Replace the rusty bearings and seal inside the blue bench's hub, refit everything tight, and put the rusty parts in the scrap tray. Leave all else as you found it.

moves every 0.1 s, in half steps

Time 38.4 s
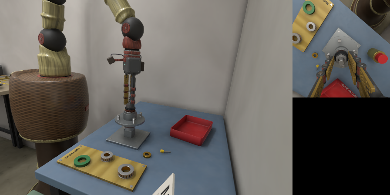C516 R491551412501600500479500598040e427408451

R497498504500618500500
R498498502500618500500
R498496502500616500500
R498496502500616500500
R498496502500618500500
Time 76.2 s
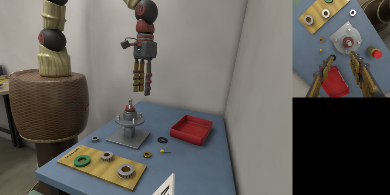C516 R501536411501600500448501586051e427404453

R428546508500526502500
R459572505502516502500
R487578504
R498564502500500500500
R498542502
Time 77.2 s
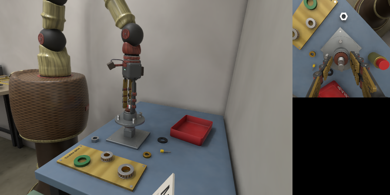C516 R491556412500600500459500591051e430410449

R498496502500500500460
hold
hold
R498496502500500500460
R500498502500500500461
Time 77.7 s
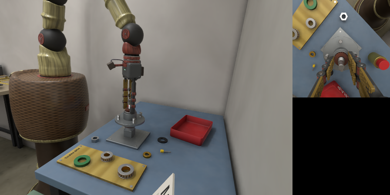C516 R491556412500600500459500591039e430410449

hold
hold
hold
hold
hold
R498492502
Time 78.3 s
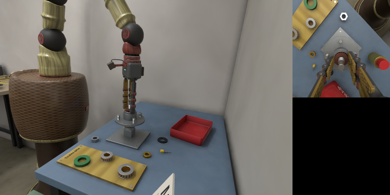C516 R491556412500600500459500591039e430410449

R498486502
R498482502
R500478502
R500476502
hold
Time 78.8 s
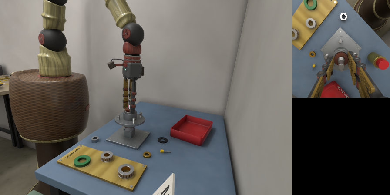C516 R491556412500600500459500591039e429409449

hold
hold
R500474502
R500464502
R498458502
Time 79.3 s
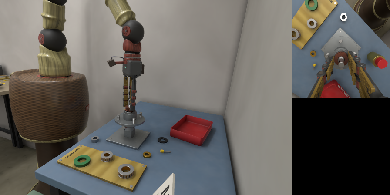C516 R491553412500600500459500591039e428408450

R498442502
R498428502
R504428503
R530450505500494502500
R561466509500486502500
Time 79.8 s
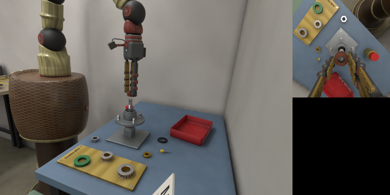C516 R494537412501600500458501591039e423403454

R583498512500482502500
R593518512500480500500
R589536511500478498500
R587536511501476496500
R585540513501476496500
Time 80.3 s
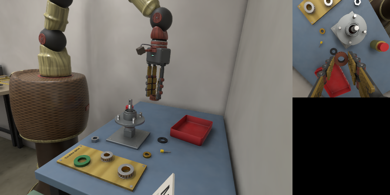C516 R518542414499600500441500581039e440413452

R585544513500474498500
R583550512498474498500
R583552512498474498500
R579556512500476498500
R578558509500476498500
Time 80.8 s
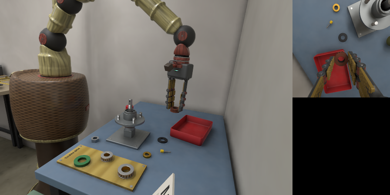C516 R541556417499600500424499565039e458431450

R574560509501480496500
R565560509499482496500
R545552508498486498500
R523540506498492498500
R508520501
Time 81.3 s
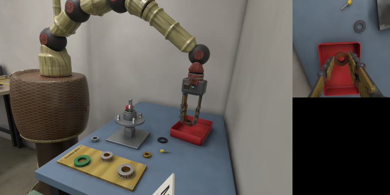C516 R557571419499600500415500553039e470448449

hold
hold
hold
R500518502
R502538502
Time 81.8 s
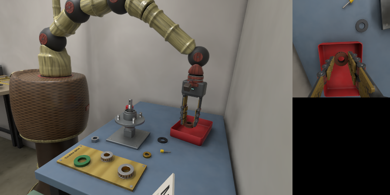C516 R557573419500600500415501553039e471450449

R500552502
R500548500
R498536502
R498522502
R498508502
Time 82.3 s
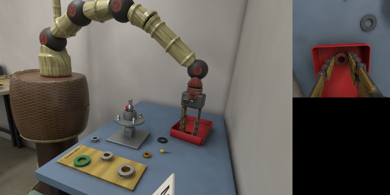C516 R558585419500600500415500553039e474458448

hold
hold
R495502503500500500512
hold
hold
hold
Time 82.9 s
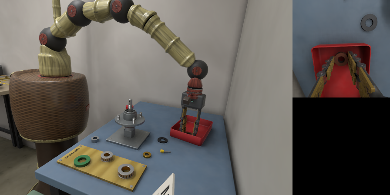C516 R558585419500600500415501553039e474458448

hold
hold
hold
hold
hold
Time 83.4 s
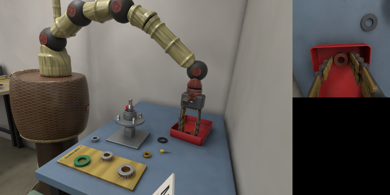C516 R558586419500600500415501553051e474458448

hold
R498472502
R498442502500500500540
R494412501500504500540
R486400500500510500540
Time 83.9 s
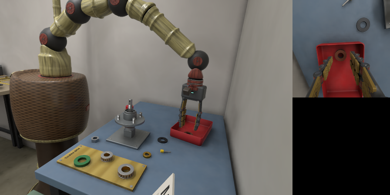C516 R557573419501600500417501555051e471451449

R474396498500514500540
R460400497502518500540
R442410496502520502540
R428420494500522502540
R416434494500522502540
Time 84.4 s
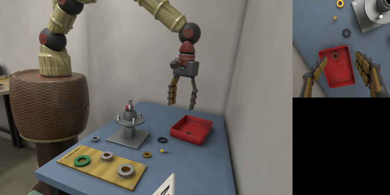C516 R543550417501600500428501569086e459430450

R410442495500524502540
R404452494502526502534
R402460491502524502500
R396472490502524502500
R394478492500524502500
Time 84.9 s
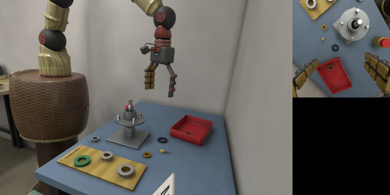C516 R517540414501600500445500583124e440413452

R392486492500522502500
R396494492500520502500
R398512493500516502500
R410530493500514502500
R444558496
